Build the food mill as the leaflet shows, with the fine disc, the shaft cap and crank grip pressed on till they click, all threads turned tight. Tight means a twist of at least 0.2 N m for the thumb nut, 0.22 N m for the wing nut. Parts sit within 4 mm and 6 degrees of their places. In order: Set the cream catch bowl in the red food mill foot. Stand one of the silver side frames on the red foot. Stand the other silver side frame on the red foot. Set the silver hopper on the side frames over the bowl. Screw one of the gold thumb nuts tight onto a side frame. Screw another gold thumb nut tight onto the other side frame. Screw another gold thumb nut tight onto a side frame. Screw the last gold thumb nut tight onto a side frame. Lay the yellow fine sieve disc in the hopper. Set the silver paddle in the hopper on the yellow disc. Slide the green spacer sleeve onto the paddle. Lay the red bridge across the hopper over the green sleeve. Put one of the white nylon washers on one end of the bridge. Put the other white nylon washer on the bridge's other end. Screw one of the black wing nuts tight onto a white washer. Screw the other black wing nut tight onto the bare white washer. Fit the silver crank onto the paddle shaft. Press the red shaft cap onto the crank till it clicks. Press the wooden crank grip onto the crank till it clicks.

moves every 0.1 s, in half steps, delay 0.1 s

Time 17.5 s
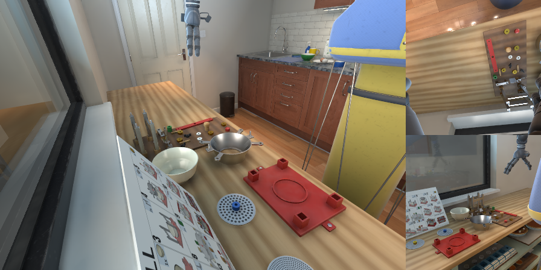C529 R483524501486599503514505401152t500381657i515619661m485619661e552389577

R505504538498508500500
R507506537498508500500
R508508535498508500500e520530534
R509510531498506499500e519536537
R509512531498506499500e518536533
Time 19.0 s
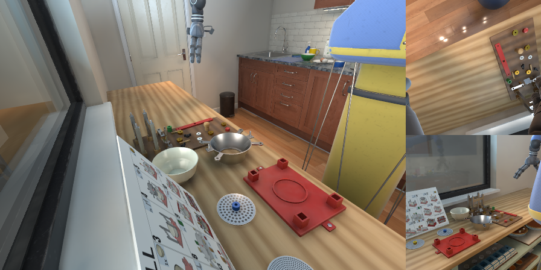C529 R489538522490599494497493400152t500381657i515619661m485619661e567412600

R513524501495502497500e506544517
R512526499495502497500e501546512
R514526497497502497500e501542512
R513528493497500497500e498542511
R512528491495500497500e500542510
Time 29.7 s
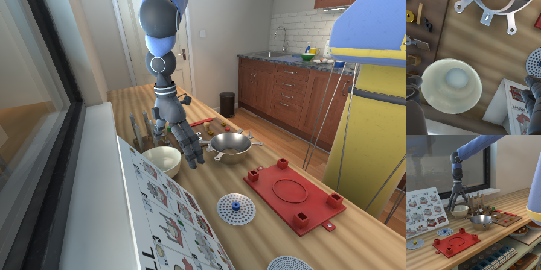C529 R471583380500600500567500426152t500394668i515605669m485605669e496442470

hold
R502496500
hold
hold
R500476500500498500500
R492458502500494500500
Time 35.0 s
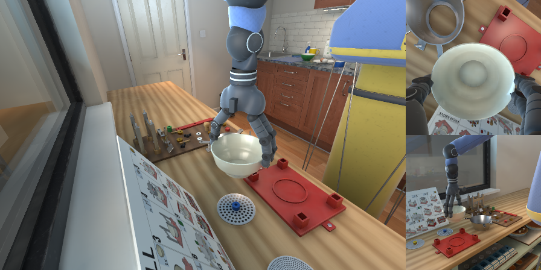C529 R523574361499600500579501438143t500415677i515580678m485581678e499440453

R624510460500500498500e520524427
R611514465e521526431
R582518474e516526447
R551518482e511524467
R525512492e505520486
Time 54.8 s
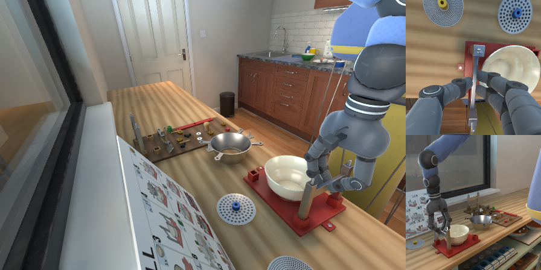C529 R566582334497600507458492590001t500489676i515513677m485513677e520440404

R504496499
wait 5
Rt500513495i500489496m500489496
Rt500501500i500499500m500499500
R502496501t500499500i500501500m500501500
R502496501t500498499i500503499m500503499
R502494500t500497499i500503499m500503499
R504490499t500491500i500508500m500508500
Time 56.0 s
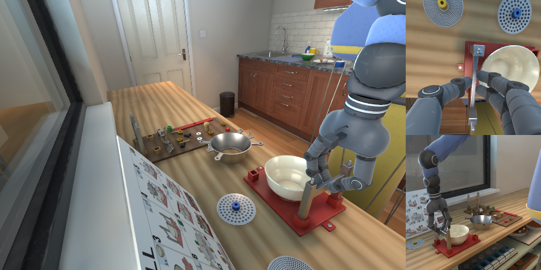C529 R566582334497600507458492590006t500486677i515515678m485515678e520440404

R504474499t500490500
R500458502t500493500
R486448510500502502500
R466448522
R436454542500506500500
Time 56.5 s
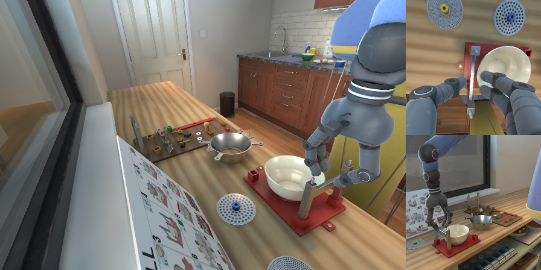C529 R565574335496600507458492590024t500476676i515523678m485522678e519434407

R413460558500514500500
R396466566500524500500e452476600
R395472568500530500500e455482603
R395476568500538500500e458490607
R396478566498542500500e462496608
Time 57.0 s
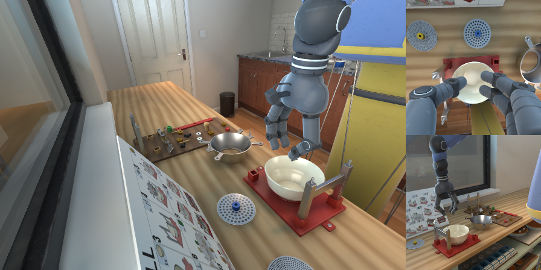C529 R542565350497600507473493596024t500476676i515523678m485523678e508427430

R393480567498544500500e467498604
R393482569500542502500
R393484569500542502500
R391486569498544500500
R391488569498544500500
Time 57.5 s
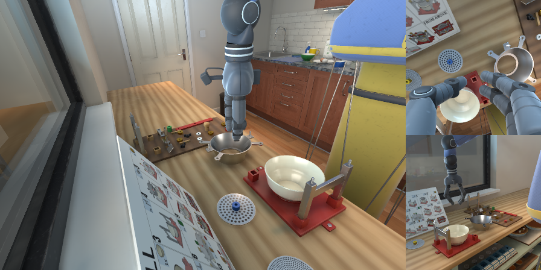C529 R514560368500600506511494599024t500476676i515523678m485523678e500426457

R391490569500544502500e490506578
R393490569500544502500e493506567
R394490566500542500500e495508565
R391494569500542500500
R391498571500544502500
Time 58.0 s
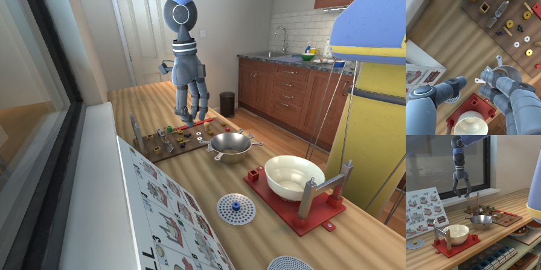C529 R485558386503600504548495587024t500476676i515523678m485523678e497427479

R391500571500544502500
R391500569502544501500
R393502569502542500500e498522525
R394506566502540501500e498522517
R395512568500534502500e497522505
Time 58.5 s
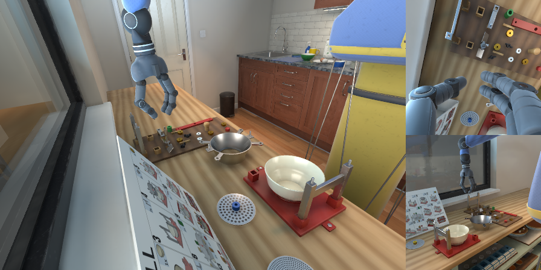C529 R456559405506600503578493562024t500476676i515523678m485523678e497432491

R396518566500526502500
R403526560500516502500
R418534552500510502500
R447538535
R473534517
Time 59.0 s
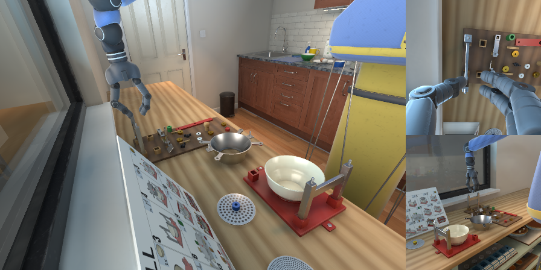C529 R430566422507600502590492544024t500476676i515523678m485523678e496438492

R495520503
R502504500
hold
hold
hold
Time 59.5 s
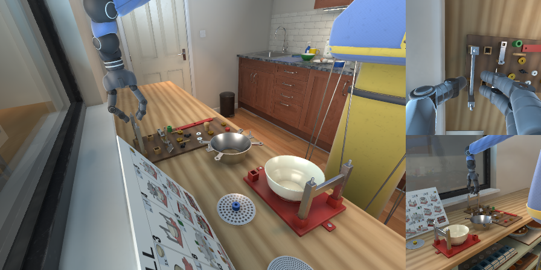C529 R426571425506600503590493544024t500476676i515523678m485523678e496442491

hold
R504518499
R504538501
R506550501
R504542499t500504500i500496500m500496500
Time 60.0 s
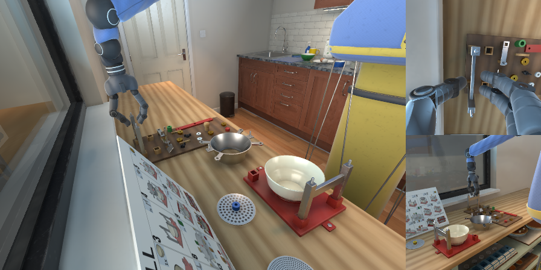C529 R426576425506600503590493544024t500476676i515523678m485523678e495444490

R504524499
R504508499t500504500i500496500m500496500
Rt500504500i500495500m500495500
Rt500504500
Rt500504500i500495500m500495500
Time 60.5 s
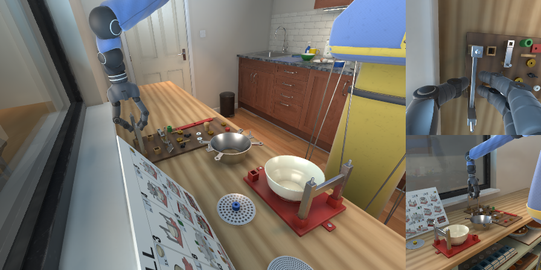C529 R426581425506600503590493544013t500481676i515517678m485517678e495448489

Rt500504500i500495500m500495500
Rt500504500i500495500m500495500
Rt500501500i500495500m500495500
Rt500504498i500497498m500496498
Rt500515493i500490495m500489495
Rt500525487i500483491m500483491
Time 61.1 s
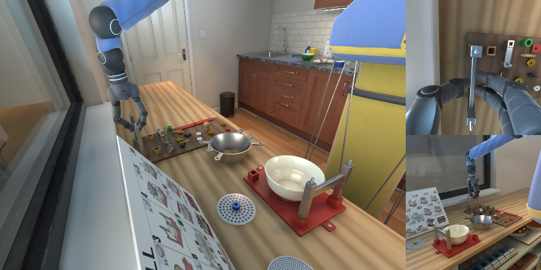C529 R426581425506600503590493544005t500484677i515512678m485512678e495448489

Rt500526486i500481491m500481491
Ri500481491
Rm500481491
R504492501
R506490501
hold
R504494499
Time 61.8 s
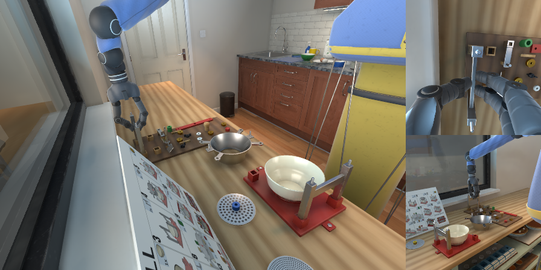C529 R426581425506600503590493544001t500487675i515511677m485511677e495448489

hold
hold
R504476499
R504458499
R506444499
R514444497e501474498
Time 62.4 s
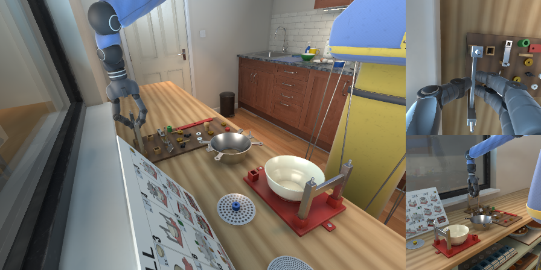C529 R426577425506600502590494544001t500487675i515511677m485511677e495446490

R534446486500498500500e502470500
R561454473500492500500
R589460460500480500500
R606462452500470500500
R613466448500458500500
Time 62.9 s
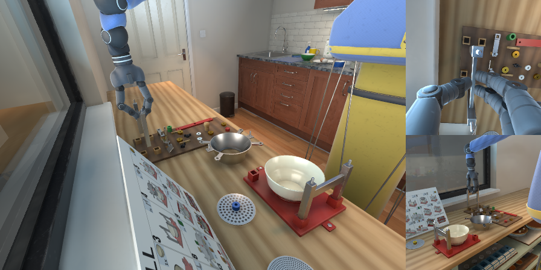C529 R437566420505600503587494550001t500487675i515511677m485511677e496437495

R616470450500448500500
R616474450500444500500e502474483
R617478449500444500500e502472475
R619480449500444500500e502474467
R619484449501444498500e501480463
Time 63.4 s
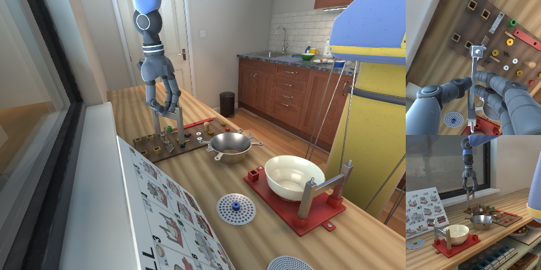C529 R466559406502600504557496582001t500487675i515511677m485511677e497428495

R620488451501444498500e500486459
R619492455501446498500e500488459
R621498457501446498500e501490452
R622504461501444498500e502492446
R622512467501444498500e503498442
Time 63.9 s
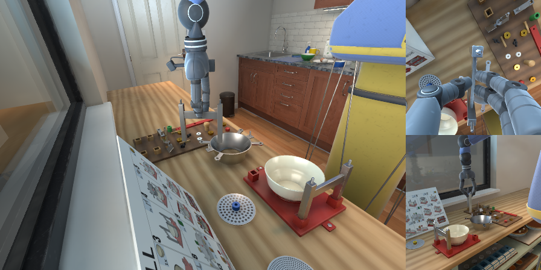C529 R496558394499600506510494599001t500487675i515511677m485511677e498423484

R623516471502446500500e503502436
R624522475502450500500e503510434
R620526478501458498500e504516431
R613530483501470498500e504520437
R598528487501484498500e505526441
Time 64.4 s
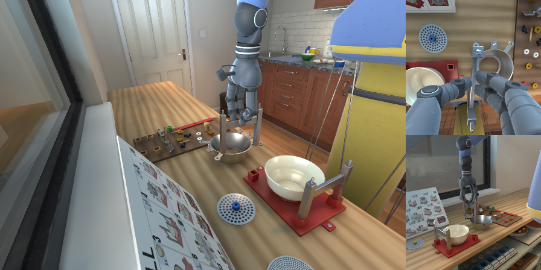C529 R528564386496600507465492593001t500487675i515511677m485511677e499423466

R574526491e501528461
R548522495e499526478
R522512499e500516490
hold
R504496499
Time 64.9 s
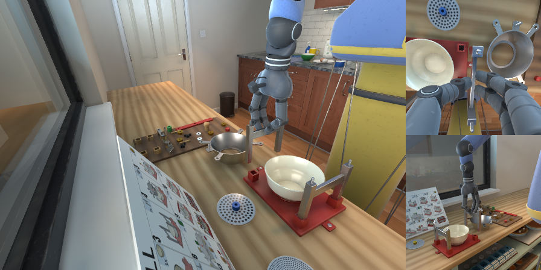C529 R544570384497600507458492590001t500487675i515511677m485511677e500428455

hold
hold
hold
R501498498
hold
hold
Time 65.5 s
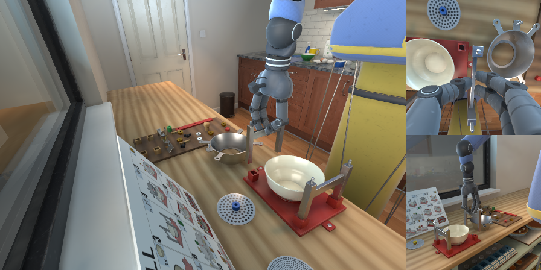C529 R544570384497600507458492590001t500487675i515511677m485511677e500428455

R504498499
hold
hold
R511496479
R519500460500498502500
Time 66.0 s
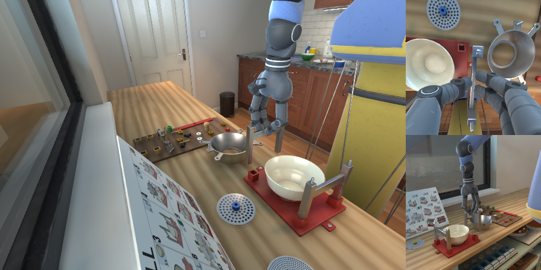C529 R544571383497600507458492590001t500487675i515511677m485511677e500428454

R518506457
R513512470
R507506486
R503500497t500524487m500480490
hold
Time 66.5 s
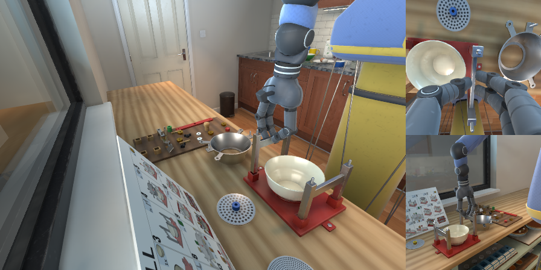C529 R546573376496600508457492590001t500487675i515511677m485511677e502431446

hold
hold
R505500497
R504502499
R504502499
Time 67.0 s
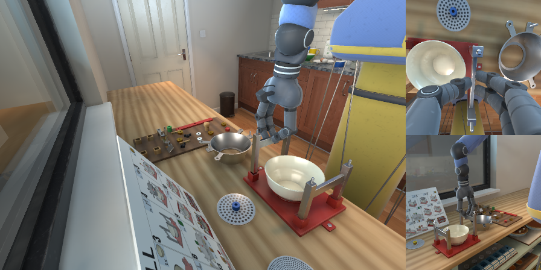C529 R547574376496600507457492590001t500487675i515511677m485511677e502431446

R502502500
R504502499
R504502499
R504504499
R502508500
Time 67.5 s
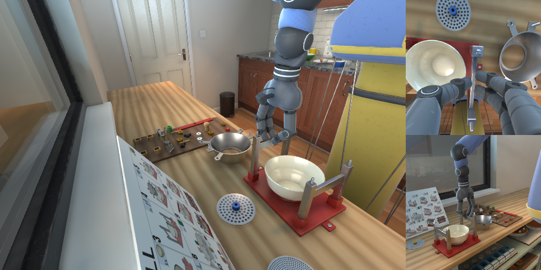C529 R546575376496600507457492590001t500487675i515511677m485511677e502432445

R502508500
R504508499
R504508499
R504508501
R504508501
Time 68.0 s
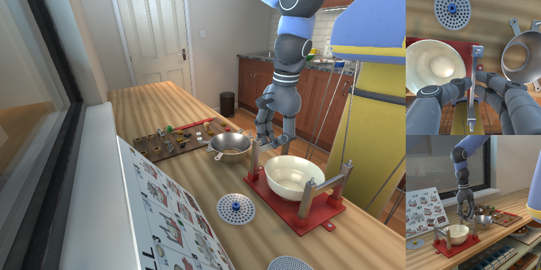C529 R546578376496600507457492590001t500487675i515511677m485511677e502434445

R504508499
R502506500
R502504500
R502502500
R504502499
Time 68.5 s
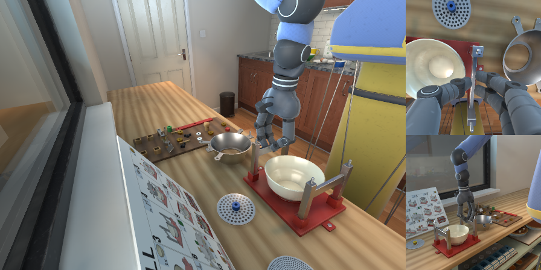C529 R546581376496600507457492590001t500487675i515511677m485511677e501437444

Re501500498
R504500499
hold
hold
R502496500
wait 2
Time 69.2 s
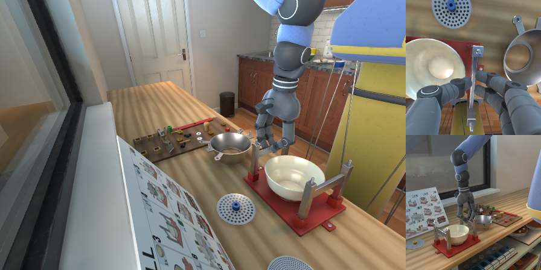C529 R546582376496600507457492590001t500487675i515511677m485511677e502437444

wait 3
Rt500514494i500489496m500489495
Rt500501500i500499500m500499500
R504494499t500499500i500501500m500501500
Rt500498500i500502500m500502500
R502494500t500497499i500503499m500503499
R502494500t500493500i500508500m500508500
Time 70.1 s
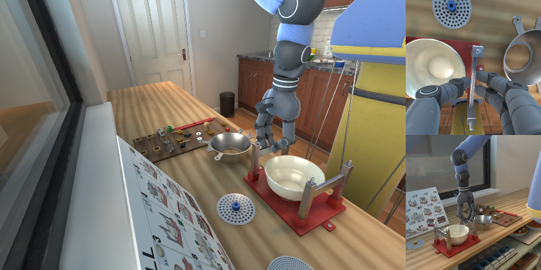C529 R547581376496600507457492590007t500484676i515514678m485513678e502436444

R502492500t500492500i500508500m500509500
R504490499t500495501
R504488499
R504486501t500499500
R502484501
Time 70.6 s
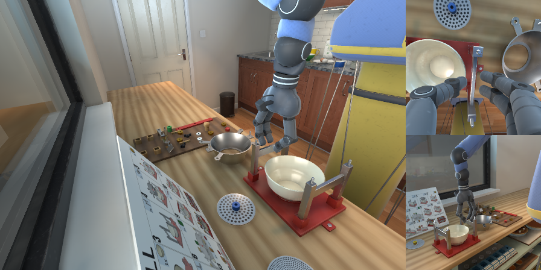C529 R546579376496600507457492590023t500476677i515522678m485522678e502435444

R502480500i500501500
R504480499
R504480499t500495500i500505500m500505500
R502482500t500487500i500513500m500513500
R500482502t500479500i500521500m500521500
